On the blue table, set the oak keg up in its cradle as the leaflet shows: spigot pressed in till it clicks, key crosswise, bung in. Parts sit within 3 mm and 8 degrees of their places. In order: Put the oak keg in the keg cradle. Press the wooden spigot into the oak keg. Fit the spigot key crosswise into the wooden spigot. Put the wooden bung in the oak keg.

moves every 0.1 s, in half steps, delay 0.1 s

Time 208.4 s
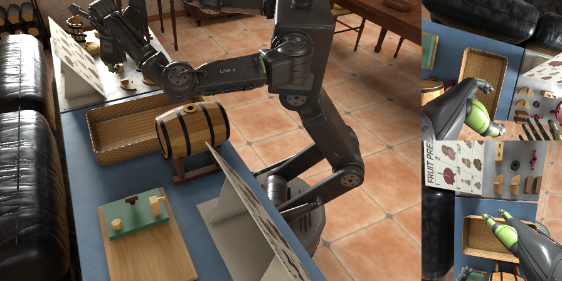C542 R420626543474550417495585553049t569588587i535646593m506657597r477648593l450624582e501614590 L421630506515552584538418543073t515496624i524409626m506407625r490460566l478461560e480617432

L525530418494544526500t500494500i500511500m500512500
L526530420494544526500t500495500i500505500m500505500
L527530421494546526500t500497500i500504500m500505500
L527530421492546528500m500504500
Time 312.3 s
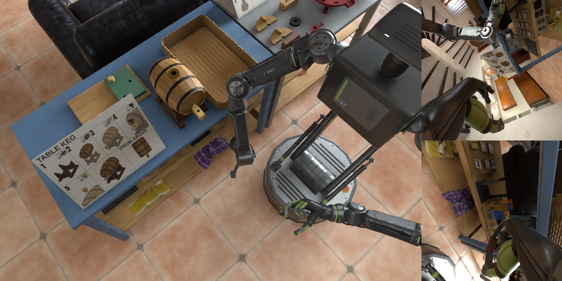C566 R521850394550579535428517567022t517521607i517572608m506544567r490541560l478540555e515756416 L555786294417506444556510418058t515500625i520404626m505449603r490460566l478461560e670751272

Li496490497m501508475
Lm501501488
Lm501501494
Lm500500496
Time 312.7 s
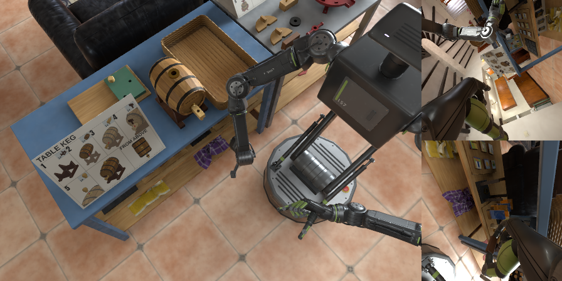C566 R521850394550579535428517567022t517521607i517572608m506544567r490541560l478540555e515756416 L555786294417506444556510418070t515512623i516398625m506456576r490460566l478461560e670751272

R500494500498500501500 L502496504503502501500t499489501i499507500
R499478494490502498500 L500496518508506503500t499484501i499511500
R500456487482504495500 L496494535515510504500t500485501i500511500
R501430478470504492500 L494492558525516506500t500488500i500511500
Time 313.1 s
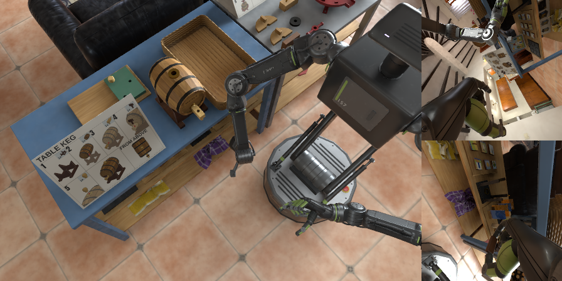C566 R521846392552581528429523566022t517521607i517572608m506544567r490541560l478540555e512752421 L554786298415508448552516416050t515498624i515409625m506457574r490460566l478461560e670752272

R502408471458506491500 L491490575532522507500t500487500i500512500
R502396466453506489500 L488490583537526509500t500487500i500512500e466516503
R504394465455506488500 L486490584540526510500t500489500i500511500e460520503
R501394464455506488500t500502499i501496499r500500499l500500499 L487490586540526510500t500491500i500505500e456524505
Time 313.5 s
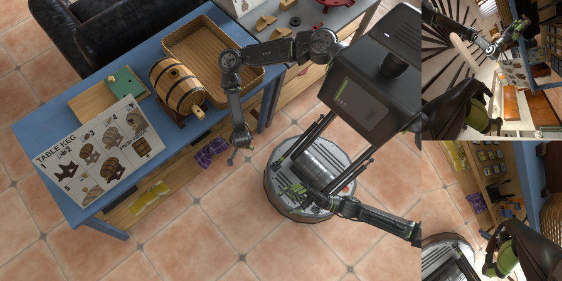C566 R522824383559581499434549557022t517521607i517572608m506544567r490541560l478540555e508739438 L551784316406513468535543417028t515483624i515423626m506457574r490460566l478461560e663756273

R501396464452506487500i501495499m500500499 L489492585539528508500t500497500i500505500
R503396463452508487500t500504499m500500498r500501498l500501498 L488490583539528508500t500498500i500505500
R504396465453508489500 L488492583539526508500t501500500i500502500
R504400465455506488500r500501498 L489492580537524509500t501489498i501511498m500500498r500500499l501500499
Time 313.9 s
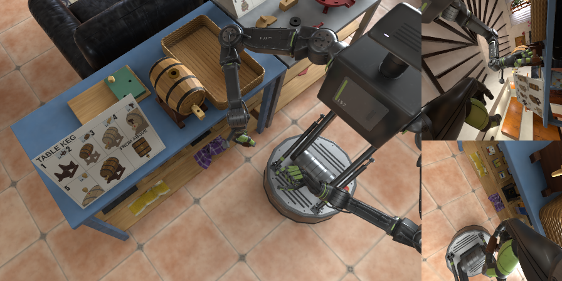C566 R523801374564570468441572538022t517521606i517572608m506544566r490542559l478541553e510730455 L548783335401513492515568429022t515479624i515428626m506457574r490460566l478461560e652763276

R503410468457504489500m500500499 L491494575536524510500t500499500i500502500m500499500r500500501l501500500e443528524
R502430475467504491500 L492496559528518507500t500491498i501510498m500500499r500500499l500500499e450520521
R503452483480504494500 L495494536518512505500t499503501i499496501m500500501r500500501l500500501e470514516
R503476492490502498500t500503499 L499496516e486506509
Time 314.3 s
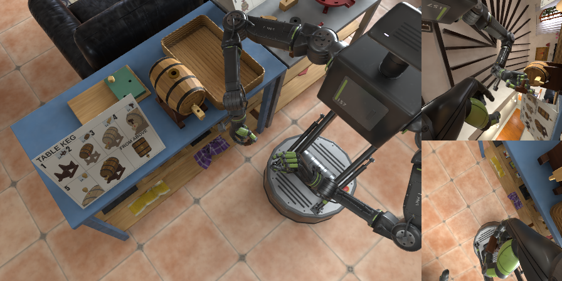C566 R523785368567555450447582520022t516521607i517572608m506544565r490542558l478541553e513726463 L545782349401508508502582443011t515472623i516435625m506457573r490460566l479461559e642768281

R503492496t499502499i500497499m500500501r500500501 Lt500505501m500500501e496502502
Rm500500502r500499502l501499501 L502498499500500500500
L502498499
Rt500502500m500500502l501499502
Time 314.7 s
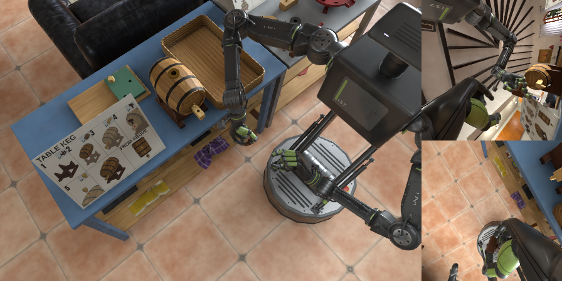C566 R523784367567554449447583519022t516521606i517572608m506544566r490541559l479540553e513726463 L545782349401507509501583444019t515477624i515430626m506456574r490460567l479461560e642768281

hold
L504500498
hold
hold
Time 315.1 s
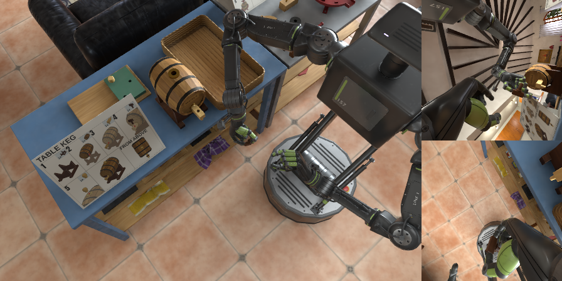C566 R523784368567554449447583519022t516521607i517572608m506544568r490541560l479540555e513726463 L545782349401507509501583444019t515477624i515430626m506456574r490460567l479461560e642768281

hold
B500499497
B501495487
R503498501 L503498501 B503490474
B504485462
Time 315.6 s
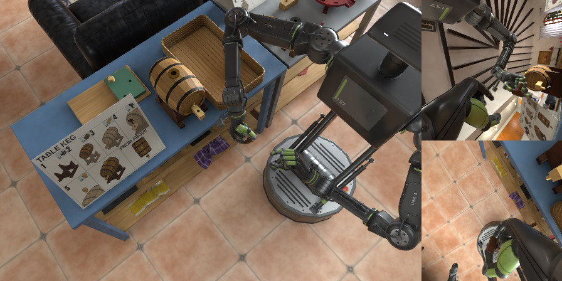C566 R521784372565555447448583521022t516521607i517572608m506544568r490541560l479540555e515726469 L543782353401507513499583444019t515477624i515430626m506456574r490460567l479461560e636768281

B504480452
B504477443
B505474436
B506472429
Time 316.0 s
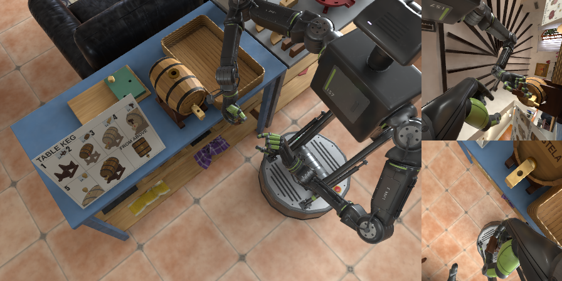C566 R512784397555554436452583530022t516521607i517572608m506544568r490541560l479540555e522726493 L530782375405507529490583445019t515477624i515430626m506456574r490460567l479461560e610768288

B506470425
B505470425
B505471427
B505472430
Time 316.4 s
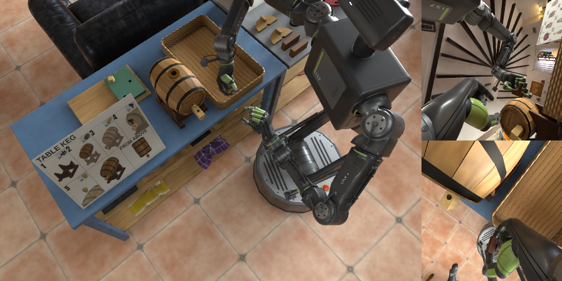C566 R507784433539554425461583540022t516521607i517572608m506544568r490541560l479540555e539726523 L519782407414508550477583449019t515477624i515430626m506456574r490460567l479461560e577768304

B505474435
B505477443
B504480451
B503485462
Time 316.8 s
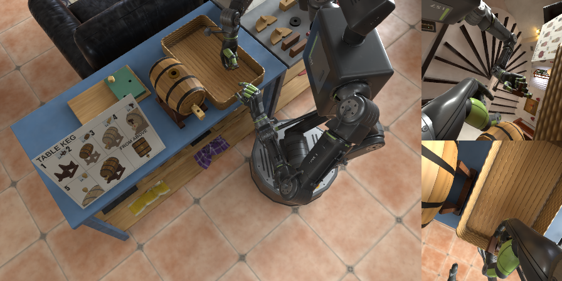C566 R509784461525554420468583546022t516521607i517572608m506544568r490541560l479540555e556726544 L516782433424508565469583454019t515477624i515430626m506456574r490460567l479461560e555768321

R503496496500500500500 B503490473
B502495486
hold
hold
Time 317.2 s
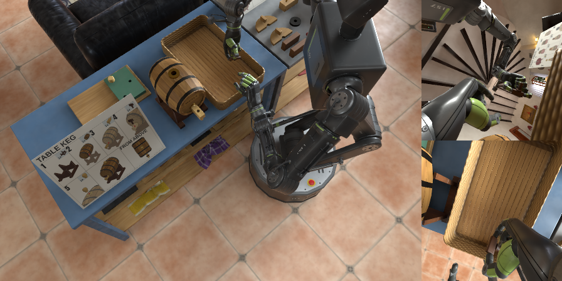C566 R510784468521554418471583548022t516521607i517572608m506544568r490541560l479540555e562726549 L516782440428508569466583455019t515477624i515430626m506456574r490460567l479461560e549768326

hold
hold
hold
R497486495495500503500 L505498511505504497500
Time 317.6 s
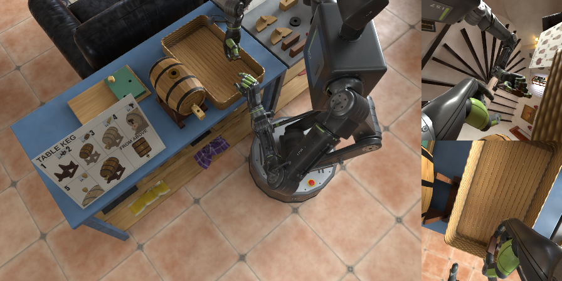C566 R510784468521554418471583548022t516521607i517572608m506544568r490541560l479540555e562726549 L516782440428508569466583455019t515477624i515430626m506456574r490460567l479461560e549768326

R494470487487502506500 L508498523511508495500
R490458478478502510500t501502499r500500501 L513500538516514492500
R486458469471502514500 L514500544520516491500
R481480465467502515500 L509498533516514492500
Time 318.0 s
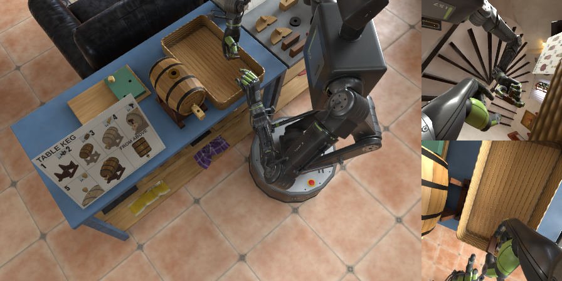C566 R507776463516542411465587535022t516521607i517572608m506544568r490541560l479540555e565726550 L518782448435503576467589468019t515477624i515430626m506456574r490460567l479461560e546771335

R481506465469504514500 L505498515511510495500
R486520469476504511500 L500498500
R492524477484502508500t500503499i500496499r499500499 L498498492502502499500
R497514488t500502499l500500499 L498498492
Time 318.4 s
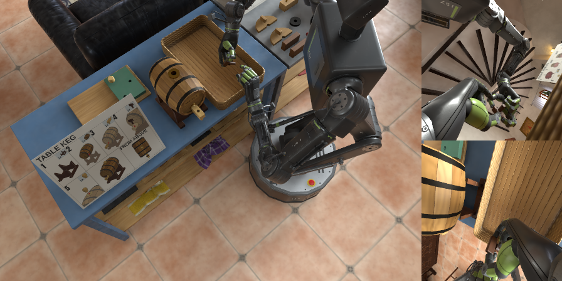C566 R503779457511526404458589519022t517521606i517572608m506544568r490541561l479540555e564730549 L518782450439501579468591475019t515477624i515430626m506456574r490460567l479461560e545772337

R500504496
hold
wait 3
R503496496
R502496495
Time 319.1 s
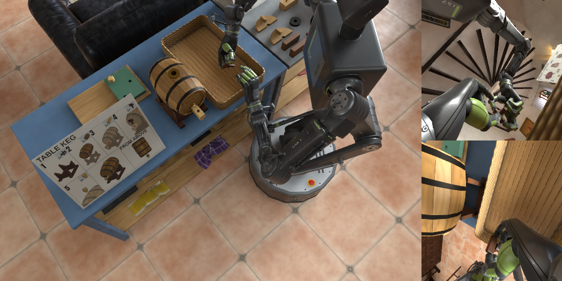C566 R503780457511525404458589518022t517521606i517572608m506544568r490541560l479540554e564730549 L518782450439501579468591475019t515477624i515430626m506456574r490460567l479461560e545772337

hold
hold
hold
L494498516501496497500
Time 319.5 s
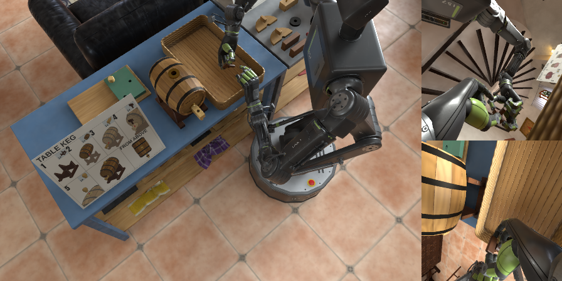C566 R503780456511525404458589519022t517521606i517572608m506544568r490541560l479540554e564730549 L518782450439501579468591475019t515477624i515430626m506456574r490460567l479461560e545772337

L486498531502492495500e497514532
L484496532501492497500
L483498525
L484498523
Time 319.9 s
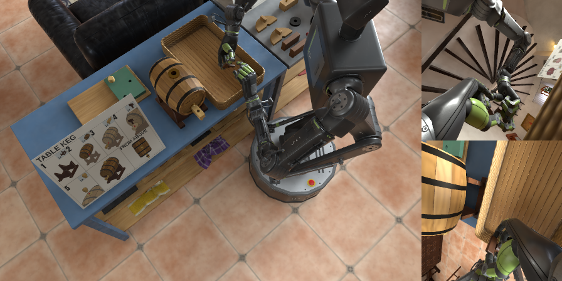C566 R503780456511525404458589518022t517521606i517572608m506544568r490541560l479540554e564730549 L514782456435502576471592474019t515477624i515430626m506456574r490460567l479461560e544774344

L484498518
L487498515
L490498511
hold
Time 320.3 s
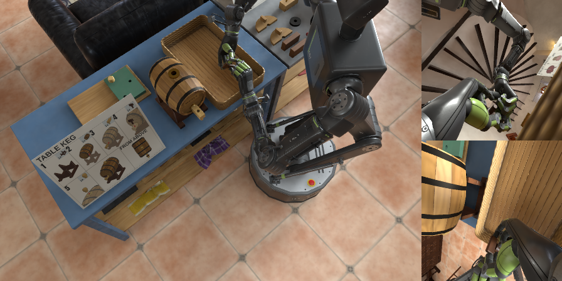C566 R503780456511525404458589519022t517521606i517572608m506544568r490541560l479540554e564730549 L511782460435501576471592474019t515477624i515430626m506456574r490460567l479461560e542774348

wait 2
L502498499
L502498499t500494500i500506500
L502498495
L500500491i500506500
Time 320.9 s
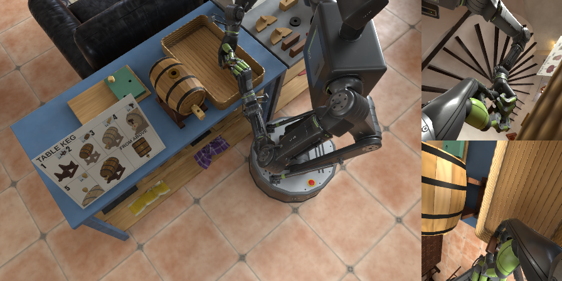C566 R503780456511525404458589518022t517521606i517572608m506544568r490541560l479540554e564730549 L511782461435502576471592474015t515474624i515432626m506457574r490460567l479461560e542774348

L501500493t500497499i500505498r500500499l500500499
Lt501489497i502513496m500500498r500500497l500500498
Lt500498499i500503499m500499500r500500499l500500499
Lt500493498i501507498m500500498r500500499l500500499
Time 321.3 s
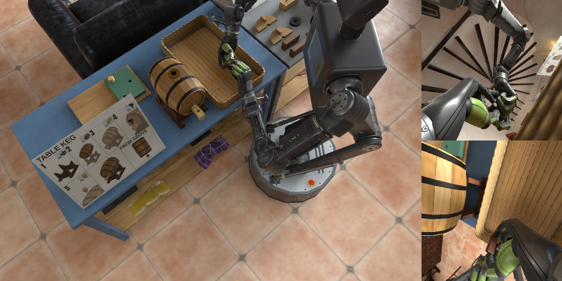C566 R503780456511525404458589518022t517521606i517572608m506544568r490541560l479540554e564730549 L511782460435502576471592474002t516467623i516443623m506456573r490460565l479461559e542774347

Lt501490497i502509497m500500497r500500497l501500497
Lt501490497i502509497
Lm500500497r500500497
Lt501490497m500500497r500500497l500499498
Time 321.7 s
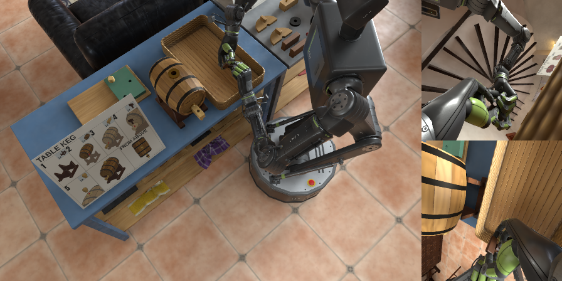C566 R503780456511525404458589519022t517521606i517572608m506544568r490541560l479540554e564730549 L510782460435502576471592474000t516466623i517445623m506456570r490460562l479461556e542774347

Lm500500497l500499498
Li501508498m500500497r500500497l500499498
Lm500500497r500499497l500499498
Rt499501500i500497499r500500501l500500501 Lm500500497l500499498
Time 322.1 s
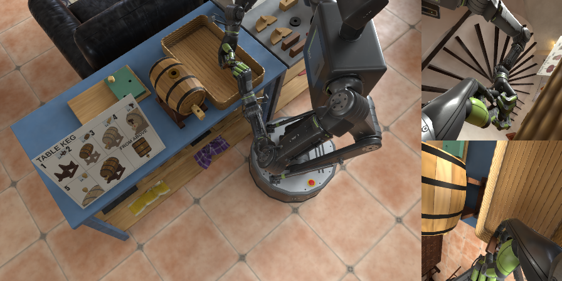C566 R503779456511525404458589519022t517521606i517572608m506544568r490541560l479540554e564730549 L510782460435502576471592474000t516465623i517445624m506456567r490460559l479460553e542774347

Rt499500500i500499500r500500501l500500501 Lt501489497i500508497m500500497l500499498
Rt499499500i500501500r500500499l500500499 Lt500497500i499500500m500499498r499499499
Rt498497500i500503500r500500499l500500499 Lt499502501i499497501
Rt498496500i499505499 Lt499501501m500499500r500498500
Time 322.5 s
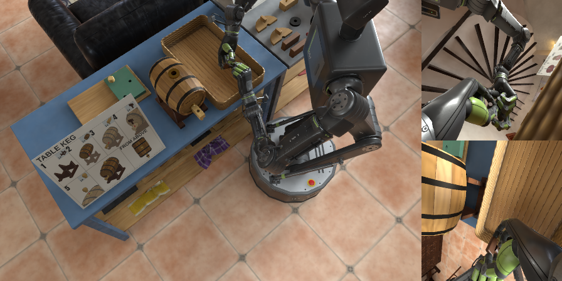C566 R503779456511525404458589519024t517520607i516573608m506544568r490541560l478540554e564730549 L511782460435502576471592474000t516461622i517450622m506455563r490459557l478458551e542774347

Rt499496500 Lt499505502i499496503m500501511r500501509l501503508
Rt500498500m500500502r500500502l501500501
Ri500501500m500499504r500499503l501499503 Li500500501
Rm500499505r500498503l501499504 Li501505500
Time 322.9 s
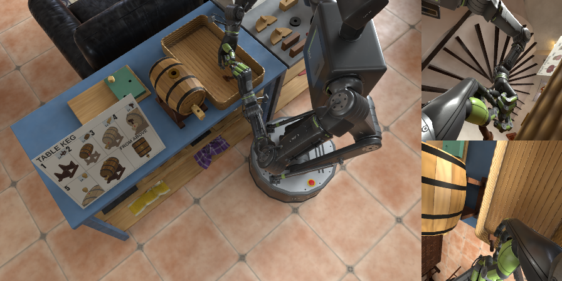C566 R503780456511525404458589519030t516516607i516577607m506544569r490541560l478540555e564730549 L511782460435501576471592474000t515465624i516445626m506457573r490460565l479461558e542774347

Rr500499503l500500504 Lt501495499i501505499l500499500
Rm500500502l500500502 Lt501488497i502509496m500500497r500500498l500499498
Rm500500501r500500502l500500502 Lt500495500i500502499m500500501r500500501l500500501
Rm500500501r500500502 Lm500500501r500500501l500500501
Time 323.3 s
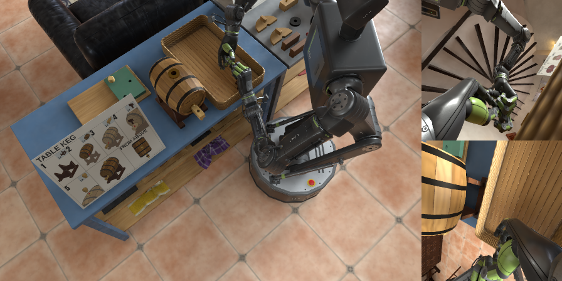C566 R503780456511525404458589519030t516516607i516578607m506543573r490540564l478539559e564730549 L511782460435502576471592474000t516462624i517451625m506456573r490460565l479461558e542774347

Lt499498501
Rr500501501 Lt500496500i500501500
Lt500497499i500502499
Lt501492497i502509497m500500498r500500498l500500499
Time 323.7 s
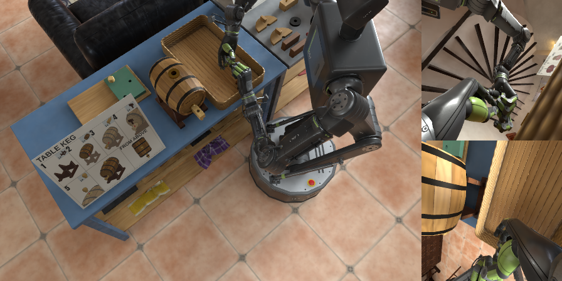C566 R503780456511525404458589519029t516516607i516578607m506543574r490540566l478539560e564730549 L511782460435502576471592474000t515460624i517448625m506456574r490460566l478461560e542774347

Lt501496498i501506498m500500497r500500497l501500497
Lm500500497r500500497
Lm500500497r500500497l501500497
Ri500501500 Lm500500497l500499498
L509498491r500499498
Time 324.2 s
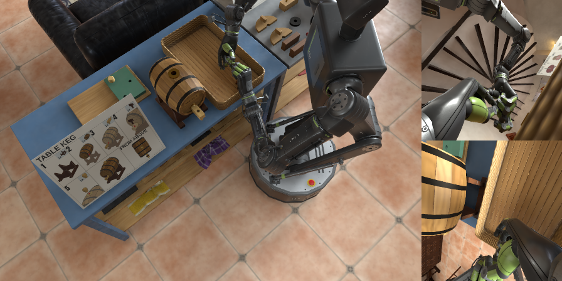C566 R503780456511525404458589519030t516516607i516578607m506543574r490540566l478539560e564730549 L511782460435502576471592474000t515460624i517449625m506456570r490460562l479461556e542774347

L518496481t500496499
L527498468m500500499
L533498458i501504499
L531498463
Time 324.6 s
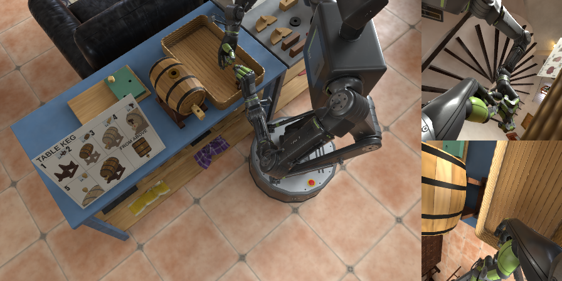C566 R503780456511525404458589518030t516516607i516578607m506543574r490540566l478539560e564730549 L516782453435502576471592473000t515460624i517449625m506456568r490459561l479460555e545774341

L523496474
L514498487
L505498496
hold
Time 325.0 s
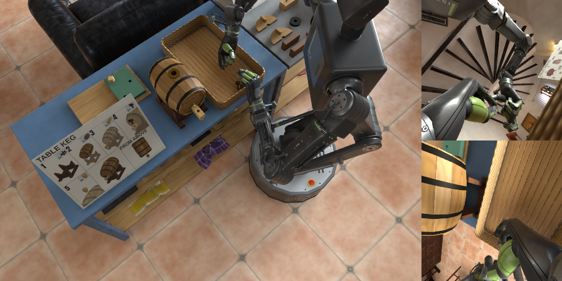C566 R503780456511525404458589518030t516516607i516578607m506543574r490540566l478539560e564730549 L519782450435502576471592474000t515460624i517449626m506456568r490459561l479460555e547774337

hold
Lt501497499
B497505500
B492516501
B485528501
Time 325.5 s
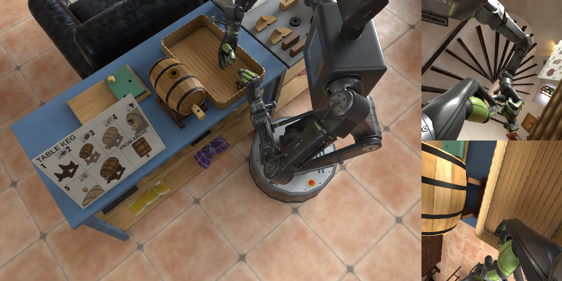C566 R503780456511525404458589518030t516516607i516578607m506543574r490540566l478539560e565730546 L519782449435502576472592473000t515460624i517449626m506456568r490459561l479460555e549774334

B480538501
B476546502
B473551502
B471553502
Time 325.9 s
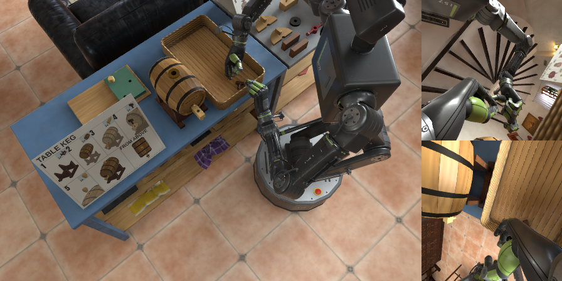C566 R513779436512525404458589518030t516516607i516578607m506543574r490540566l478539560e575730526 L529782430435501576471592474000t515460624i517449626m506456568r490459561l479460555e560774314

B472552502
B474549502
B477543501
Li500503499 B481535501
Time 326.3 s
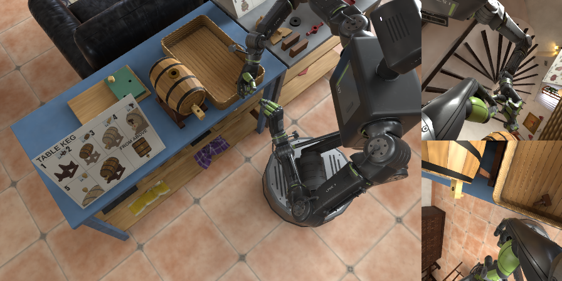C566 R525779413512525404458589518030t516516607i516578607m506543574r490540566l478539560e586730505 L541782407434501575472592474000t515460624i517449626m506456568r490459561l479460555e572774293

B487525501
Li501503499 B493514501
Li501503499
hold
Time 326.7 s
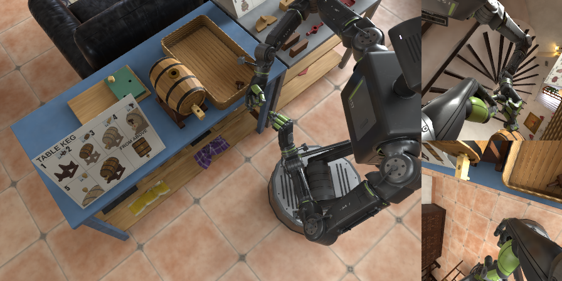C566 R531779403512526404458589518030t516516607i516578607m506543574r490540566l478539560e590730497 L546781397434501575472592474000t515460624i517449626m506456568r490459561l479460555e576774286

hold
hold
hold
L504498494
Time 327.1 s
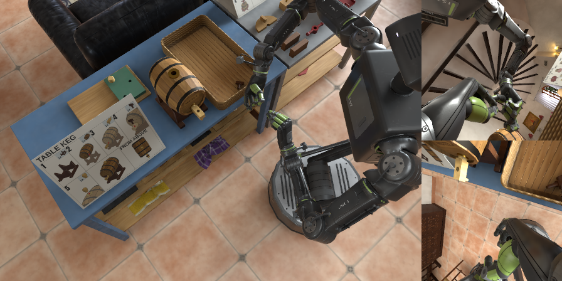C566 R530780404512525404458589518030t516516607i516578607m506543574r490540566l478539560e590730498 L546782399434502575472592473000t515460624i517449626m506456568r490459561l479460555e576774286

hold
hold
hold
hold
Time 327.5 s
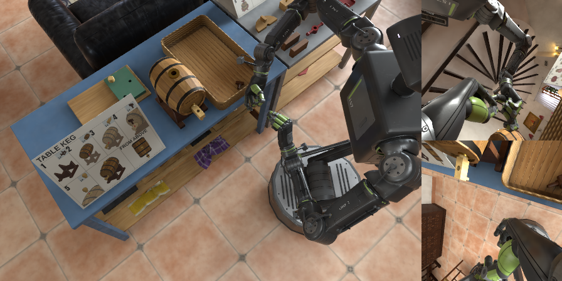C566 R530780404512525404458589518030t516516607i516578607m506543574r490540566l478539560e590730498 L546782398434502575472592473000t515460624i517449626m506456568r490459561l479460555e576774286

R498500510507496506500
R493502528513492514500
R486504546521488521500
R484506560529484529500
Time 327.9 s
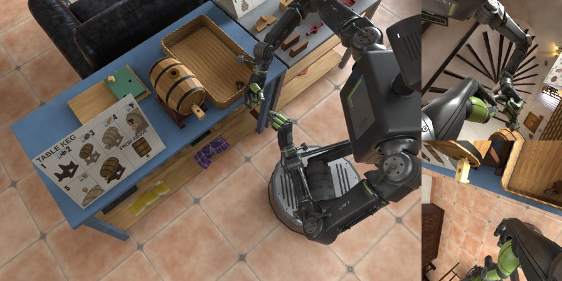C566 R529781409514533407451584522030t516516607i516578607m506543574r490540566l478539560e591729499 L546782398434502575472592473000t515460624i517449626m506456568r490459561l479460555e576774286

R481508568535482532500
R480508571535482532500
R482508570533482533500
R484510569535480532500
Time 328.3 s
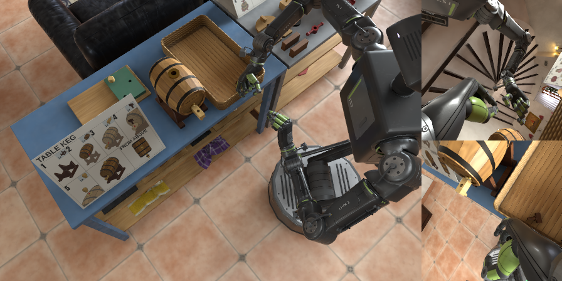C566 R524784425515558420429563532030t516516607i516578607m506543574r490540566l478539560e597726501 L546782398434502575472592473000t515460624i517449626m506456568r490459561l479460555e576774286

R483510568535480532500
R481510568533482533500 Lt500497498
R483512568533482533500
R486514569535482532500
